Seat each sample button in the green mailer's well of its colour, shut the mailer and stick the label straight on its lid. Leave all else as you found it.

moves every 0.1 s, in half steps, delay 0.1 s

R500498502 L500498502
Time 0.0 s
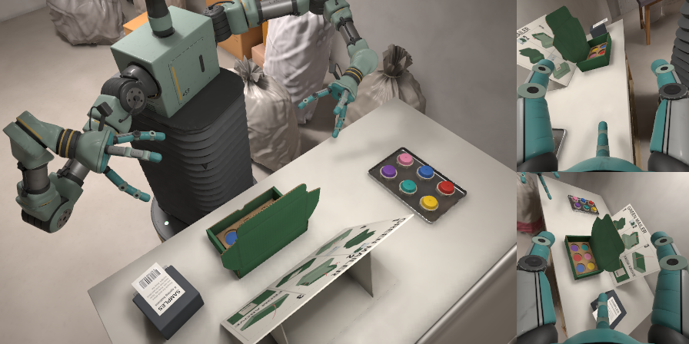C550 R434649384591541500500498400142t500418647i571541647m429541647e356690383 L539699468441529424420491559142t500582647i571459647m429459647e542655570

R500492502 L500494502
R500480502e500482500 L500482502e501486496
R497462504e500466500 L498462502e501466496
R497444504e500446500 L497442504e500448498
R497430504e498432498 L497428504e500436498
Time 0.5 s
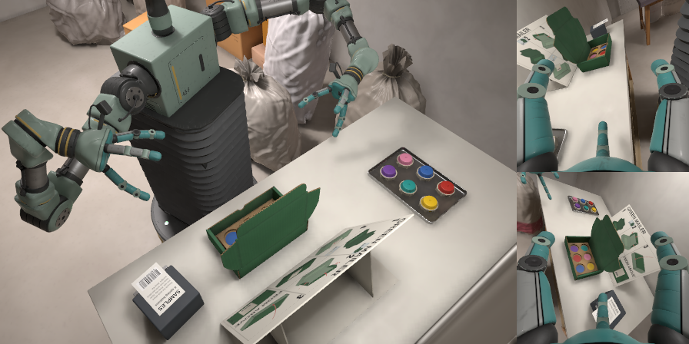C550 R435647384591541500500499400142t500418647i571541647m429541647e356688383 L539697468441529424420491559142t500582647i571459647m429459647e542653570

R499428504e498430498 L499428504e500436498
R500430502e498432498 L500432502e501438496
R500436502e500438500 L500438502e501442496
R500438502e500440500 L500438502e501442496
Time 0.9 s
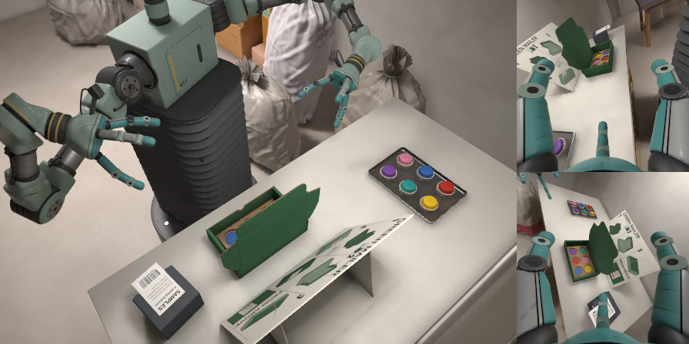C550 R434637384591541500500498400142t500418647i571541647m429541647e355678383 L539686468441529424420491559142t500582647i571459647m429459647e542644571

R497438504e500442500 L498438502e501442496
R497446504e502450500 L497446504e501446494
R497462504e504466503 L497462504e503460495
hold
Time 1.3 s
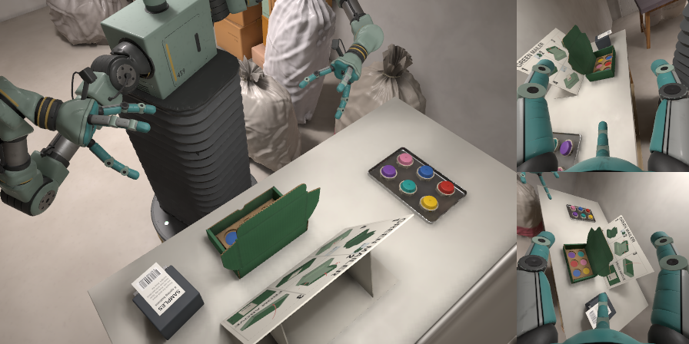C550 R434628384591541500500498400142t500418647i571541647m429541647e355668383 L539677468441529424420491559142t500582647i571459647m429459647e542634571

L500492502
hold
hold
hold
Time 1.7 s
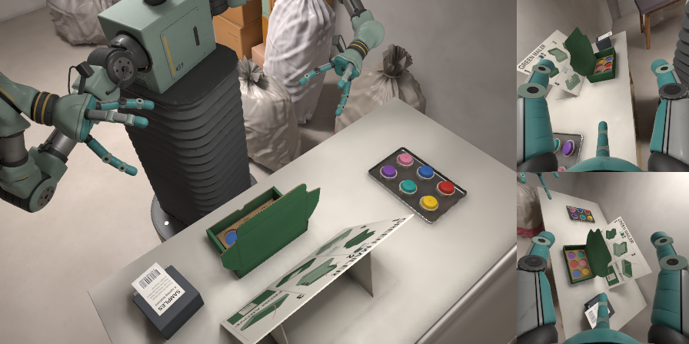C550 R434626384591541500500499400142t500418647i571541647m429541647e356667383 L539675468441529424420491559142t500582647i571459647m429459647e542632570

hold
B502500496
B507501485
B513503470
B520504456
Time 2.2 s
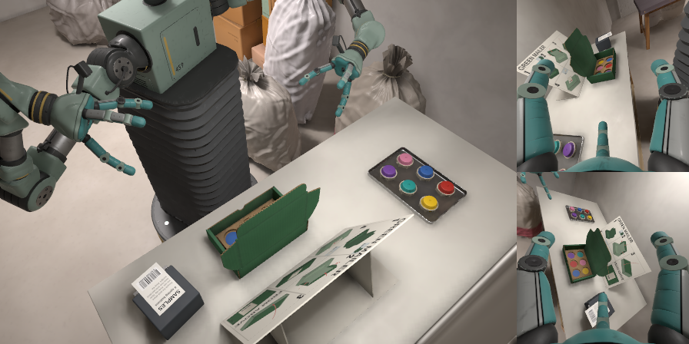C550 R433625383591541498499498400142t500418647i571541647m429541647e355666384 L538675466440529425421492560142t500582647i571459647m429459647e544632568

B526504444
B530504433
B533504426
B535504423
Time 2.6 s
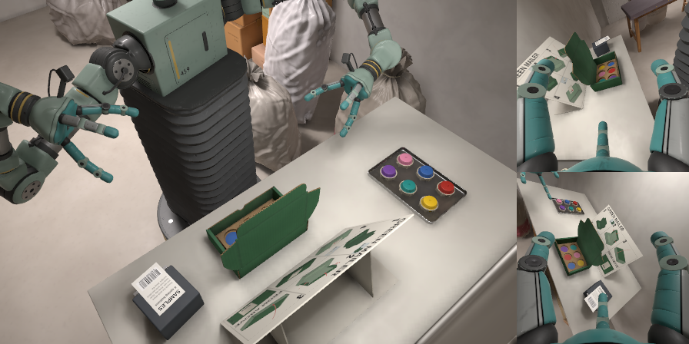C550 R423625377590541485484498401142t500418647i571541647m429541647e345666390 L539675443430529435431491571142t500582647i571459647m429459647e559632543

B535505423
B533505426
B530504433
R499496506 B526503442
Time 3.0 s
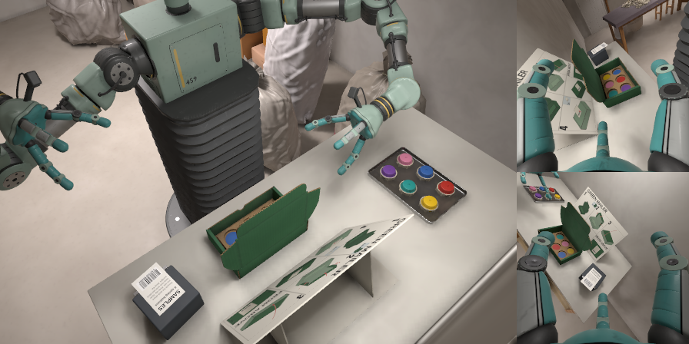C550 R405625372584541465463499407142t500418647i571541647m429541647e332667402 L534675411417529452448491585142t500582647i571459647m429459647e575631505

B521503454
B514503468
B507502484
hold
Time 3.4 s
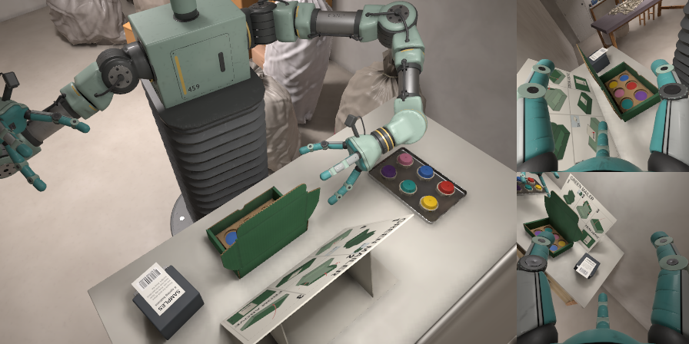C550 R394626371579541454450499413142t500418647i571541647m429541647e326666410 L526675392411529464460491591142t500582647i571459647m429459647e580631480

hold
hold
hold
hold
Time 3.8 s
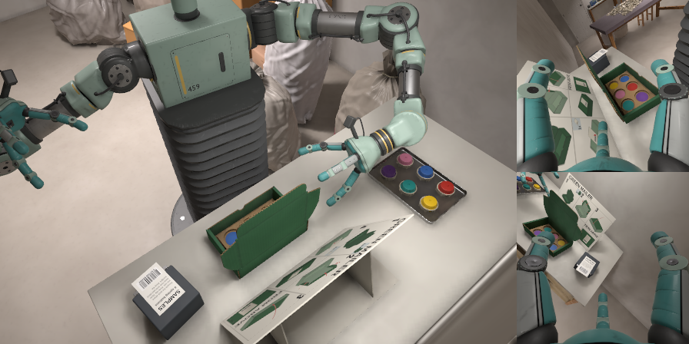C550 R393625372579541453450498414142t500418647i571541647m429541647e325666411 L526675392411529464461491592142t500582647i571459647m429459647e581631478

hold
hold
hold
hold
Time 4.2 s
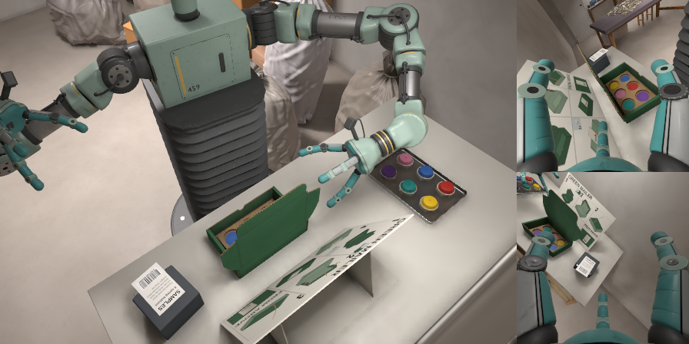C550 R393625371579541454450499414142t500418647i571541647m429541647e325666411 L526675391411529465461491592142t500582647i571459647m429459647e580631478

Re513506484
Re525512470
Re538516457
Re540514455
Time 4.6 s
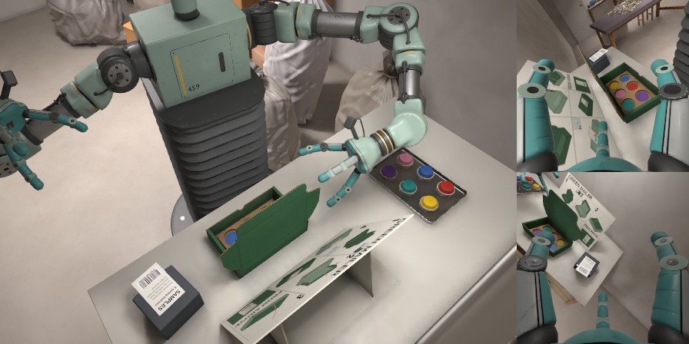C550 R393625371579541454450498414142t500418647i571541647m429541647e327667409 L526675391411529464461491591142t500582647i571459647m429459647e580631478

Re542514454
Re544510454
Re546510454
hold
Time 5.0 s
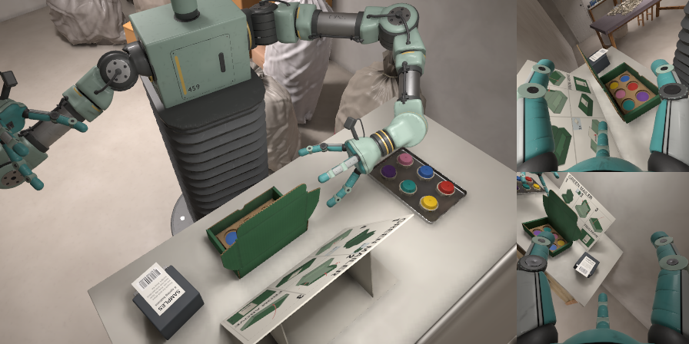C550 R393625371579541453450498414142t500418647i571541647m429541647e333669403 L526675391411529464461491592142t500582647i571459647m429459647e580632478

Re525504477
hold
hold
hold
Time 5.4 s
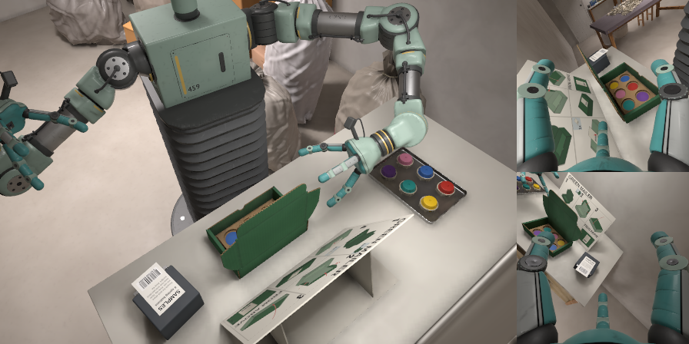C550 R393625371579541454450498414142t500418647i571541647m429541647e337670398 L526675391411529464461491591142t500582647i571459647m429459647e580631478

hold
R504500501t500501500i499500500m501500500 L502498502t500499500i499501500m501501500
R515506497507504506500t500509500i492496500m508496500 L511502504495502493500t500491500i492505500m508505500
R531516490514510509500t500512500i490494500m510494500 L525508507489504483500t500488500i490506500m510506500
R548526484523516517500t500511500i491494500m509494500 L543514511483508472500t500489500i490505500m510505500
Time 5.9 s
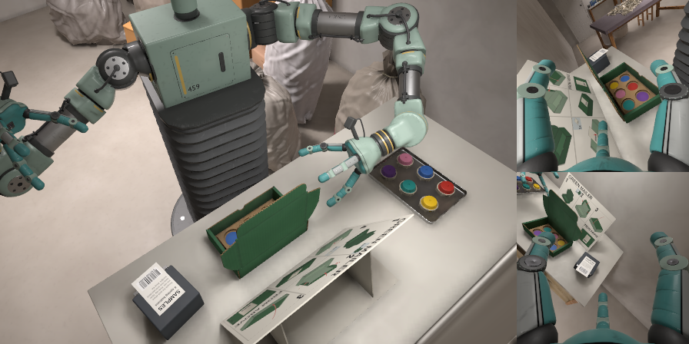C550 R394626371578541454449499414142t500421647i568540647m432540647e338670398 L526675391411529464461492592142t500579647i569461647m431461647e581631478

R562534478528522520500t500508499i491495499m509495499 L555520511479510465500t500492500i491505500m509505500
R569540473534526521500t500506500i491495500m509495500e507446475 L563522513478512459500t500494500i490505500m510505500
R573542472534528521500t500505500i491495500m509495500e517444467 L565524513476514456500t500495500i490506500m510506500
R574542470535530519500t500506500i490494500m510494500e531446457 L567524514476516456500t500495500i491506500m509506500
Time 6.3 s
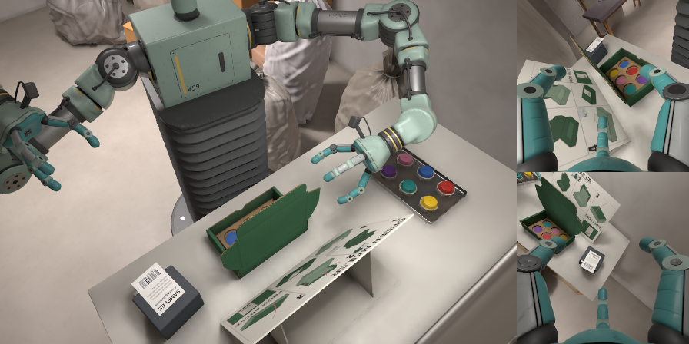C550 R402631368569555453441505419114t500434647i556532647m444532647e337664396 L533678393415540465465507593114t500566647i556468647m444468647e581630479

R574542470535532518500t500507500i490494500m510494500e538440457 L564522515476518456500t500493500i490506500m510506500
R574542470534534515500t500508500i490494500m510494500e540444457 L564524515478520457500t500492500i490506500m510506500e503504507
R571544472534536513500t500508500i490494500m510494500e543446460 L564524515478520457500t500492500i490506500m510506500e501500504
R571544472534536511500t500508500i490494500m510494500e547452459 L565524513480522457500t500492500i490506500m510506500e500502500
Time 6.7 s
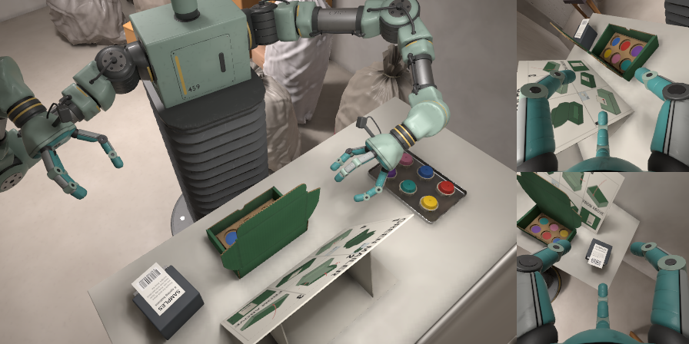C550 R413638363555571455428513432091t500442647i544526647m456526647e342655390 L544683394423554466477526594091t500558647i544475647m456475647e581628481

R569544472533538509500t500508500i490494500m510494500e553456460 L565524513480522457500t500492500i489506500m511506500e498496498
R569544472534538505500t500508500i489494500m511494500e557462461 L563524513482524457500t500491500i489506500m511506500e497494495
R567544471532538503500t500511500i495497500m505497500e557468463 L563524513482524457500t500489500i490505500m510505500e498498498
R567544471533540501500t500512500i495497500m505497500e558476465 L562524515484526458500t500488500i495503500m505503500e498500498
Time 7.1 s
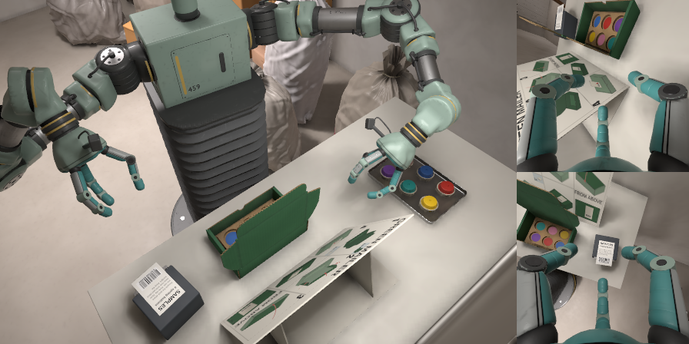C550 R423646358542581460415520451067t500452647i533519647m467519647e349647384 L554688396433567468495539592066t500548647i532482647m468482647e581628482

R565542471531540496500t500512500e562488466 L562524515484526458500t500488500i496502500m503502500e501506496
R563542470532540494500t500503499i493496498m507496498e562498468 L562524515486528458500t500494499i498501499m502501499e497498493
R561542472530540492500t500514496i480488492m520488492e559506471 L563524513486528458500t500491497i487508495m513508495e498500491
R561544472531538488500t500504499i496497499m504497499e556518475 L565524513488530459500t500496500i499500500m501500500
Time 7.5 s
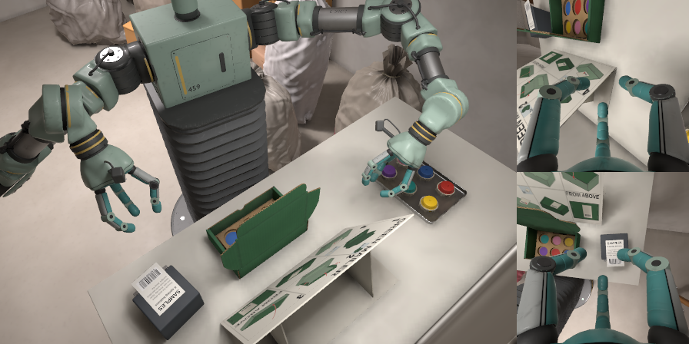C550 R433653353535588466407527474050t500465647i527516647m473516647e358644379 L564692398445578470517546587048t500535647i526485647m474485647e581627483

R559542471531538486500t500515496i487493494m513493494e558528477 L563524513490532459500t500492498i491505497m509505497
R557542473532536482500t500497502i511507504m489507504 L562524515492532460500t500482494i482511490m519511490e498508489
R557540473531536480500 L561524513492532460500t500500501i505497502m495498502
R555544473531534478500 L560526515494532460500i511494504m490494504
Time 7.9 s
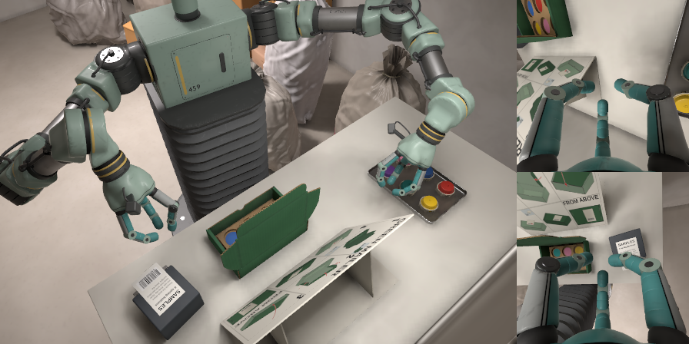C550 R443660349535590475407535498025t500475644i516509642m484509642e366647375 L575696400458587473541544580024t500524644i515491643m485491643e581627482

R552542474529532477500t500497501 L562526515494532460500i515491506m485491506
R546534477527528479500 L562524515496534458500
R537528481522522484500 L563524513496534458500
R523516488515514489500 L563524513498536459500e499514487
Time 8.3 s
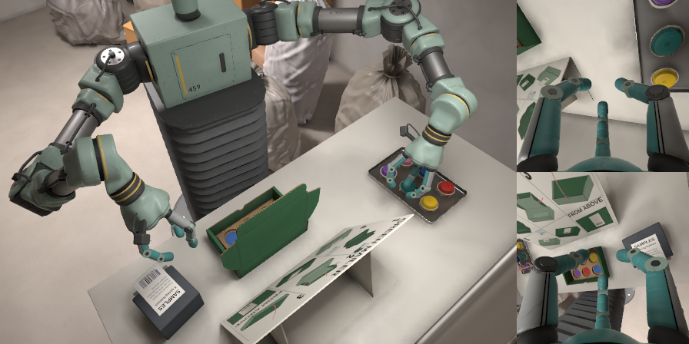C550 R452667344541590483413544521047t500469646i527516647m473516647e374655373 L585701402472593477563536569042t500529647i525486646m476486646e581628482

L562526515500536461500
L562526515504536462500
R500498502 L562526515504534462500
L560526515506534462500e498518481
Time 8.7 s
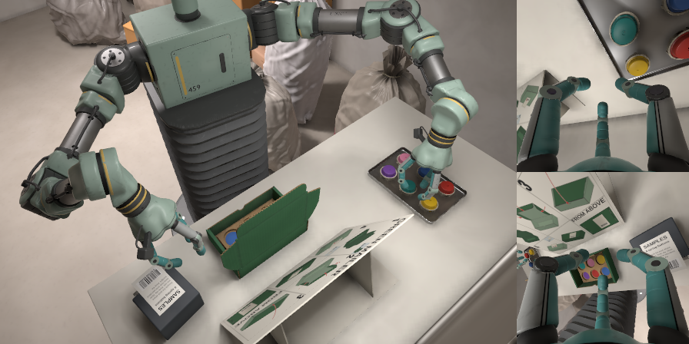C550 R455669343545588486416547529047t500468647i527516647m473516647e376658373 L595706404488597480581521555043t500530647i525485646m475485647e581629481

L558526514507534465500e497520485
L552522513507530469500e499522485
L543518511505526475500e497512487
L527510508504516482500e497508485
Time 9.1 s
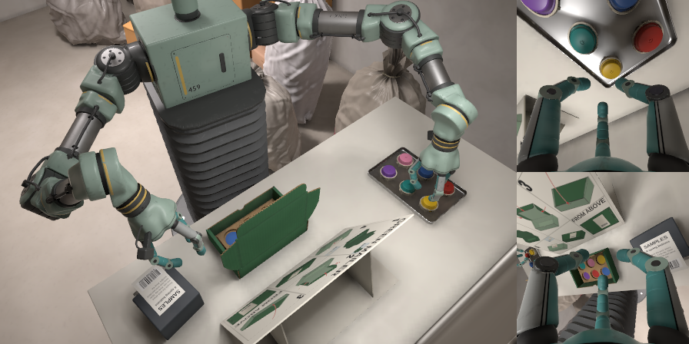C550 R455669343545588486417547529047t500468647i527516647m473516647e376659373 L605710406503599484592503540043t500530647i525485646m475485647e581631480

Le497504487
L504498503
hold
hold
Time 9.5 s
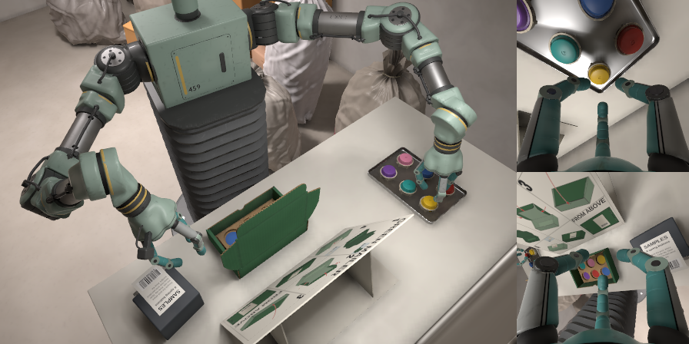C550 R455669343545588486416547529047t500468647i527516647m473516647e376659373 L609712406510598485594496533043t500530647i525485646m475485647e581631479

hold
hold
R497496504
L495494503
hold
R497496504
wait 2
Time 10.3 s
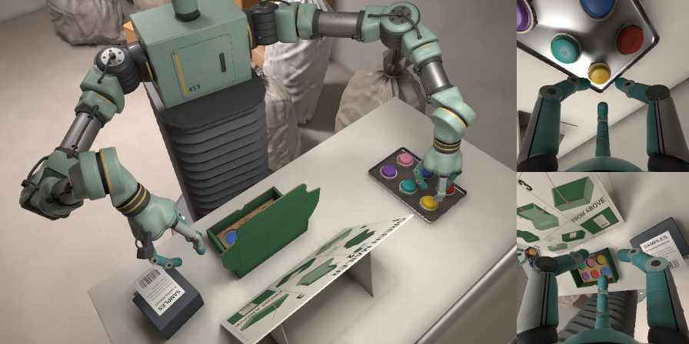C550 R455669343545588486416547529047t500468647i527516647m473516647e376658373 L609712407510598485594496533043t500530647i525485646m475485647e581631480

hold
Le499510496
Le502522500
Le505536505
Le507548508
Le505546503
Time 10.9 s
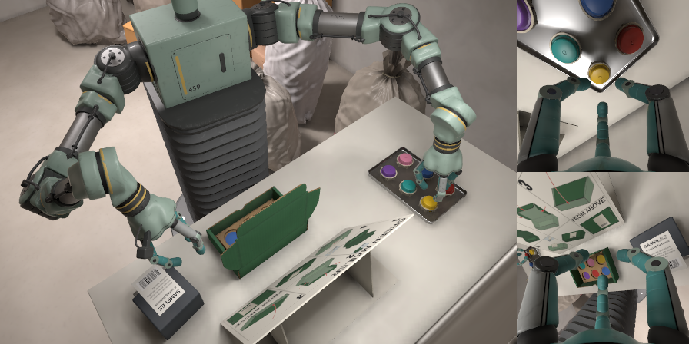C550 R454669343545588486416547529047t500468647i527516647m473516647e376658373 L609711406510598485594496533043t500530647i525485646m475485647e582633480

Le505552505
Le504548503
Re504500499 Le502548502
R498498502 Le498548498
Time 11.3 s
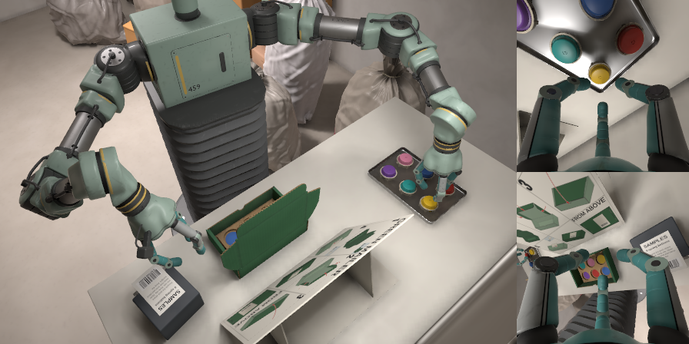C550 R455669343545588486416547529047t500468647i527516647m473516647e376658373 L609711407510598485594496533043t500530647i525485646m475485647e583640483

Le498546500
Le496546497
Le495548495
Le493546492
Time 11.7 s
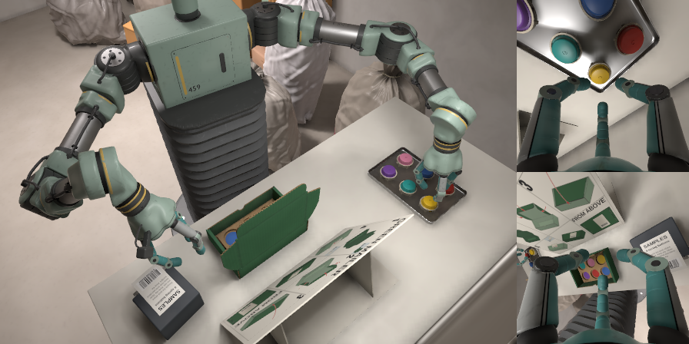C550 R454669343545588486416547529047t500468647i527516647m473516647e376659373 L609712407510598485594496533043t500530647i525485646m475485647e583647484

hold
hold
hold
hold
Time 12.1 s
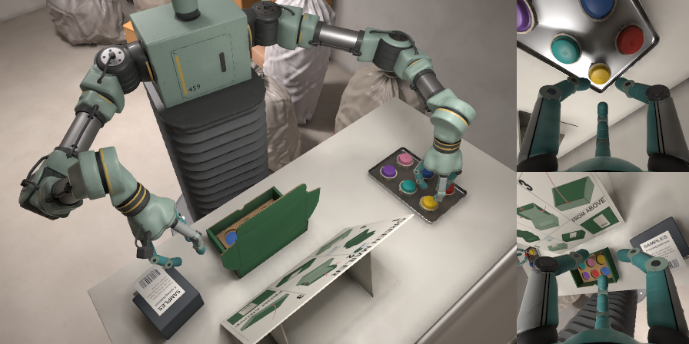C550 R455669343545588486416547529047t500468647i527516647m473516647e376658373 L609711407510598485594496533043t500530647i525485646m475485647e583652484

hold
L498512500503502505500
L498530500506502509500
L496546497508502512500
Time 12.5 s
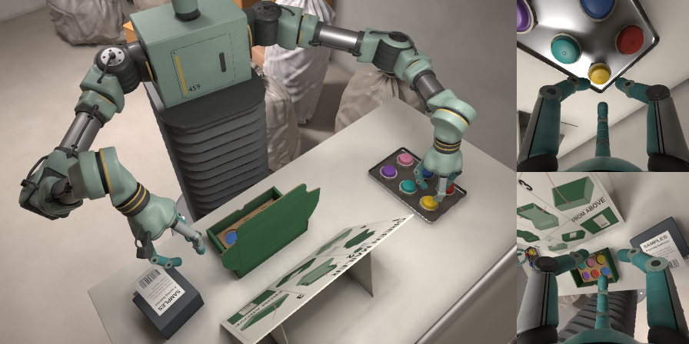C550 R454669343545588486416547529047t500468647i527516647m473516647e376658373 L609712407509599486594496533043t500530647i525485646m475485647e582653483

L496554497509502514500
L498548500
L498540502
L498526502502500502500
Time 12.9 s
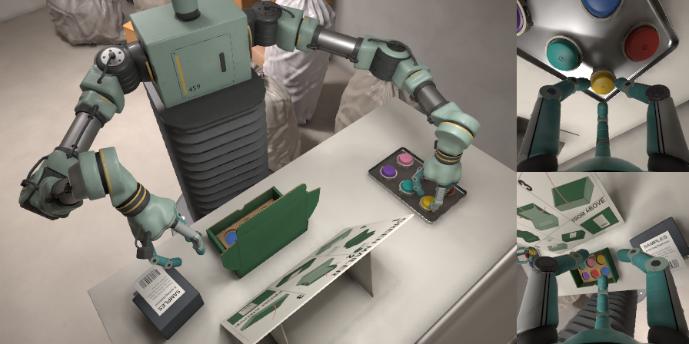C550 R455669343545588486416547529047t500468647i527516647m473516647e376658373 L609720406502599490595501532043t500530647i525485646m475485647e580656478

hold
L498502502
hold
hold
Lt500494500i496502500m504503500
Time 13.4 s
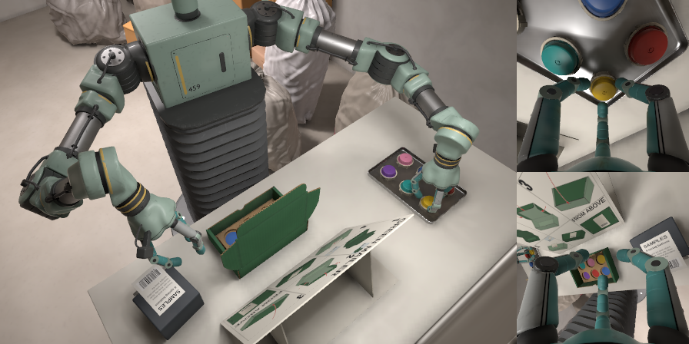C550 R454669343545588486416547529047t500468647i527516647m473516647e376658373 L608723406501600490595502532043t500530647i525485646m475485647e579658477

hold
Lt500494500i496503500m504503500
Lt500499500i496503500m501500500
Li496503500
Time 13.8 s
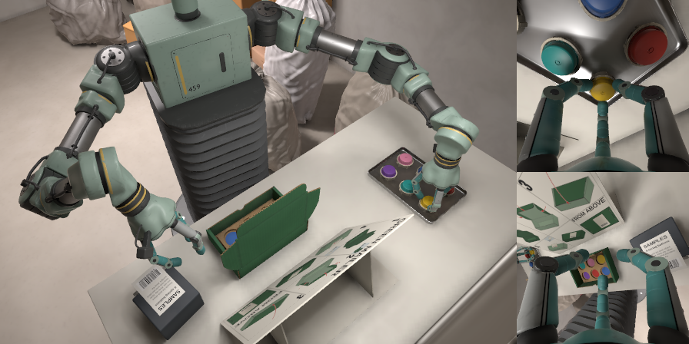C550 R454669343545588486416547529047t500468647i527516647m473516647e376658373 L608723406501600490595502532035t500525647i522488647m477487647e580658477

Lt500496499i498501499m504502499
Lt500491497i493504497m510506496
Lt500488495i489506494m514508494
hold
Lt500490496m512508495
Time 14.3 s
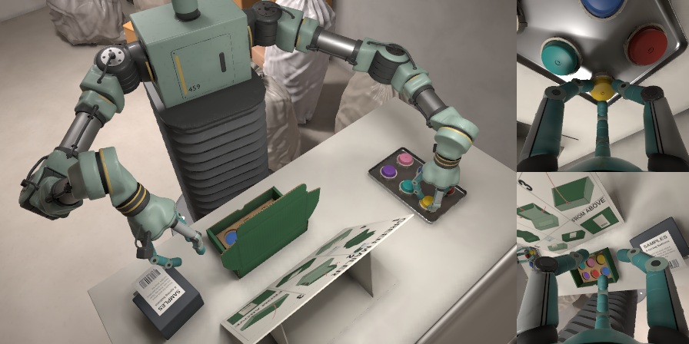C550 R455669343545588486416547529047t500468647i527516647m473516647e376658373 L608723406501600490595502532032t500523646i520488646m479487647e580657477

L498484502
L498458502
L486430507498500500500
L467406513495500497500
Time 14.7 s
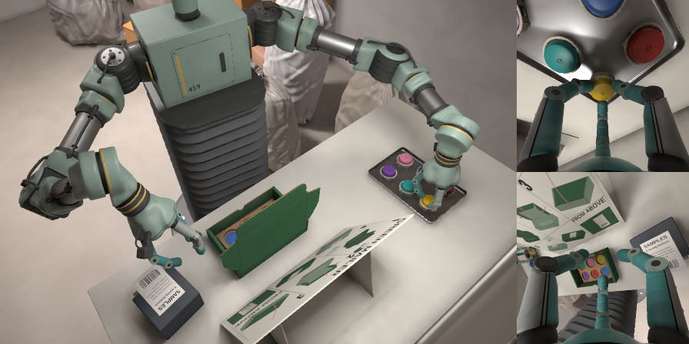C550 R455669343545588486416547529047t500468647i527516647m473516647e376658373 L608720406501600490595502532032t500523646i520488646m479487647e580657477

L435412525489500494500
L403436535483500492500
L377466542481500492500i489507495m513509494
L359484540479500492500t500489496i487508494m514510493
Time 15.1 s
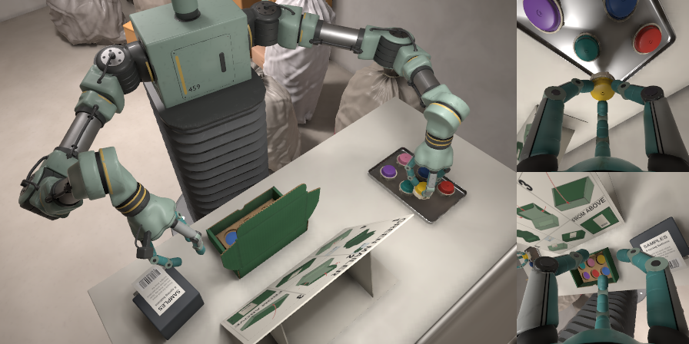C550 R454669343545588486416547529047t500468647i527516647m473516647e376658373 L599708409505599484595500532032t500523646i520488646m479487647e583652486

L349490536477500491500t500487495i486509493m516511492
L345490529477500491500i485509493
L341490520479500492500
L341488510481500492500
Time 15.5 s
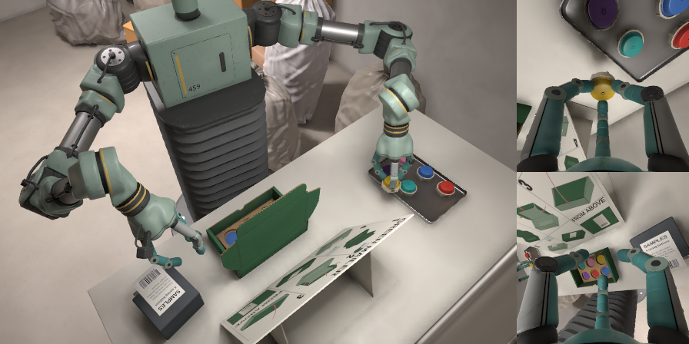C550 R454669343545588486416547529047t500468647i527516647m473516647e376658373 L577707414510596473595499533031t500523646i520488646m479487647e585654498

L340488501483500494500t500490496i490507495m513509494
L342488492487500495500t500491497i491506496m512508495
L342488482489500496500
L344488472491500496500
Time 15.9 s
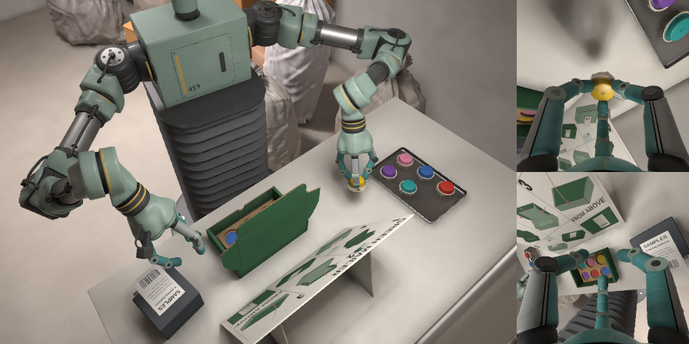C550 R454669343545588486416547529047t500468647i527516647m473516647e376658373 L553706414514593465594498533029t500522646i519489646m480488646e584657494

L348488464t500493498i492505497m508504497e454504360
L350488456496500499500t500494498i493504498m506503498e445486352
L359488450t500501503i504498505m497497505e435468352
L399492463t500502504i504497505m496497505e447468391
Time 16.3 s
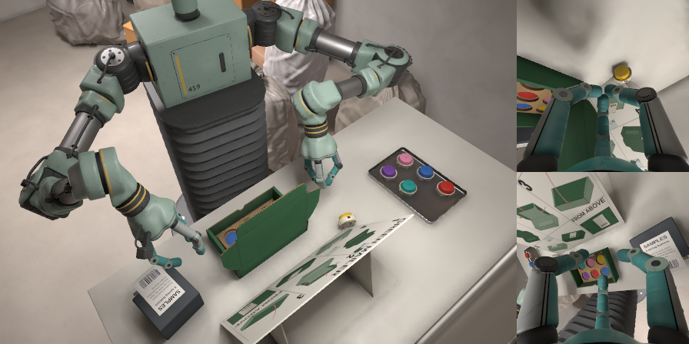C550 R454669343545588486416547529047t500468647i527516647m473516647e376658373 L530704408515591462594498533003t500511643i508496641m492496641e578658474

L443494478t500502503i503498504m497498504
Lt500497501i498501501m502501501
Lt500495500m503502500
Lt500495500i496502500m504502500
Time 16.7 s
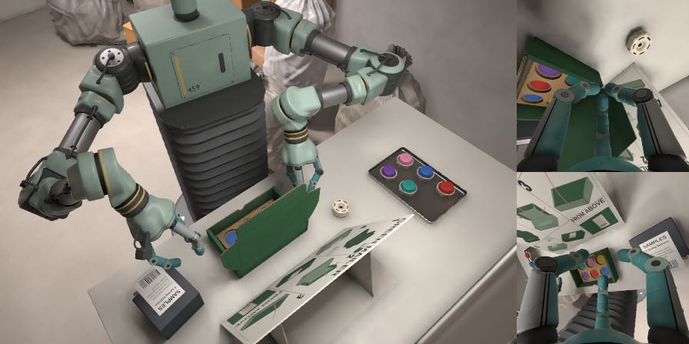C550 R454669343545588486417547529047t500468647i527516647m473516647e376658373 L520703403516591462594498533009t500512647i511493646m489494646e572653460

L500498502t500495500i496503500m504502500
Lt500495500m504502500
L499498504t500502500i502499500m498499500
L505498517t500513500i510495500m490495500
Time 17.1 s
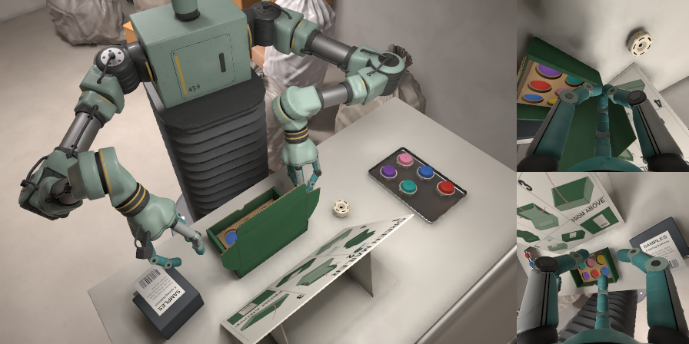C550 R454669343545588486417547529047t500468647i527516647m473516647e376658373 L520704403515591462594498533001t500507647i508495647m493495647e572653460

L513498533t500519499i517491500m483491500
L536498544504500503500t500526500i522487500m478487500
L560500545509502506500t500521500i518489500m481489500
L584508530519502508500i512493500
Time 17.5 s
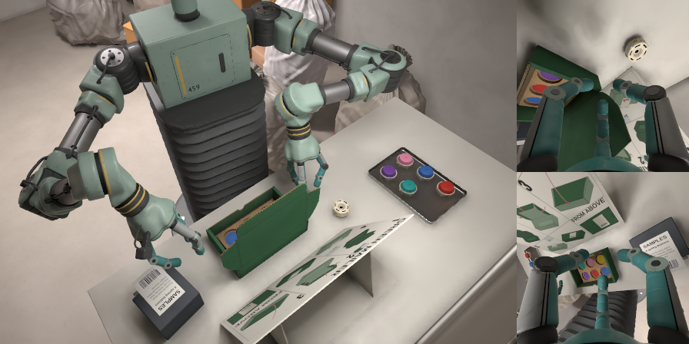C550 R454669343545588486417547529047t500468647i527516647m473516647e376658373 L522704408515591462594498533043t500530647i525485647m475485647e574653463

L597518506529502510500
L599530484532500511500
L592538470534500511500
L574540468529500510500
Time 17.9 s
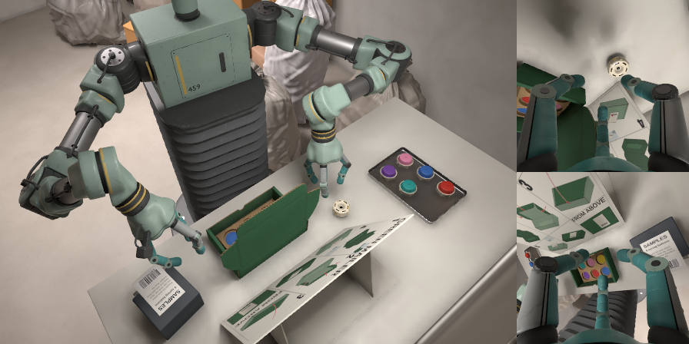C550 R454669343545588486416547529047t500468647i527516647m473516647e376658373 L537707409510596476595498532062t500539647i533481647m466480647e579654474

L555534473523500507500
L534524483513500505500
L520512490508500502500
hold
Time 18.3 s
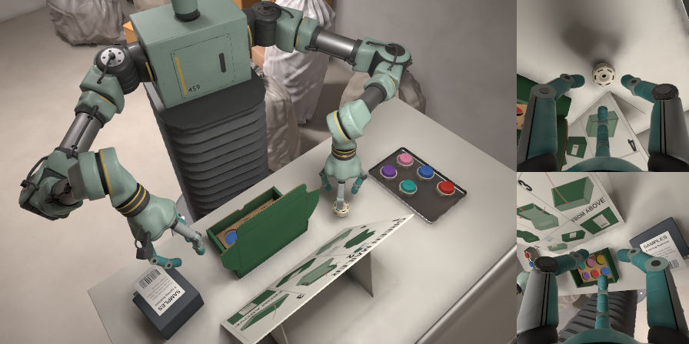C550 R454669343545588486416547529047t500468647i527516647m473516647e376658373 L545712405506599488595498532062t500539647i534481647m466480647e578655473

L504500499
hold
L500498502500500500500
L500498502
hold
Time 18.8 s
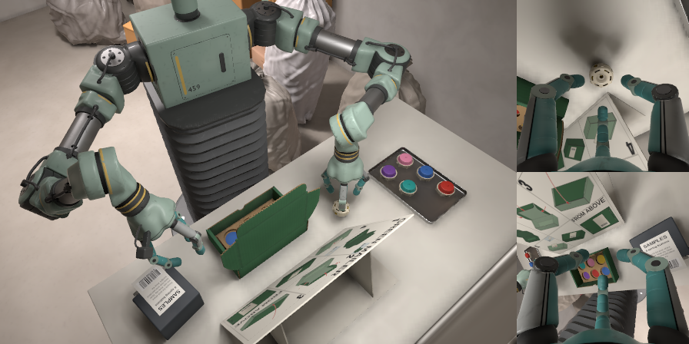C550 R454669343545588486416547529047t500468647i527516647m473516647e376658373 L546713404506599489595498531062t500539647i534481647m466480647e578655472

hold
hold
hold
L502498502
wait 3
L500516500505500503500t500497500i497501500m502502500
L502534498513500507500t500497499i497502499m503502499
L503554496518500510500t500492498i491505498m509505498
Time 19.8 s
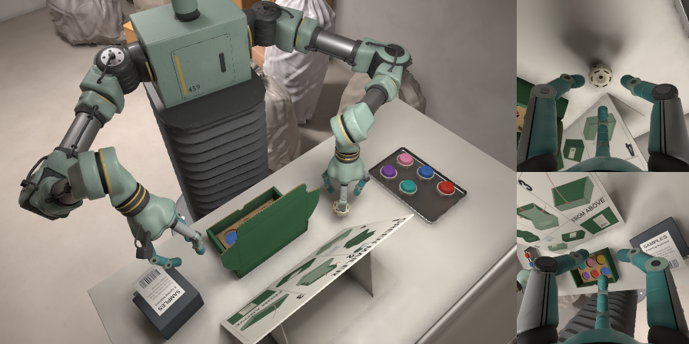C550 R454669343545588486416547529047t500468647i527516647m473516647e376658373 L547714404505599490595499532060t500537647i533481647m467481647e578655472

L503560496518500510500t500498499i497502499m503501499
L502556498513500507500t500494499i492505498m508504498
L500546500507500504500t500502501i503499501m498499501
L500528502504500501500i503498501
